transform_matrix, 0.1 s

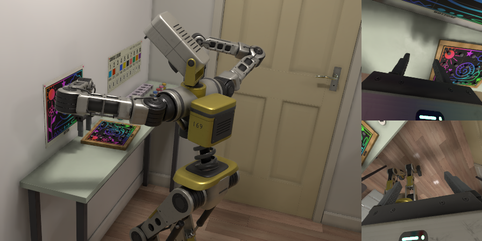R 269 -300 257, 0 0 -100, 0 -100 0, 110. L 427 235 96, 0 0 -100, 41 -91 0, 60. Base. Camera -942 1292 904, 57 -72 -39, -76 -65 9
right matrix: 1.000 -0.001 0.000 0.269 -0.001 -1.000 0.000 -0.300 0.000 0.000 -1.000 0.257; gripper: 0.110
left matrix: 0.910 0.415 0.003 0.427 0.415 -0.910 0.001 0.235 0.003 0.000 -1.000 0.096; gripper: 0.060
base: 0.000 0.000 0.000

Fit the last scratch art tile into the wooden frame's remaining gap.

done
